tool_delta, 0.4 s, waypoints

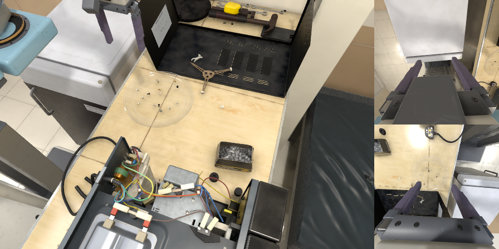R -167 443 518, 0 100 -1, -94 0 34, 80. L -494 444 879, 0 100 0, 94 0 -34, 80. Camera 732, -2 85 52, 100 2 0

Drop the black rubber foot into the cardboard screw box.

R537413550500511499488 L500500500
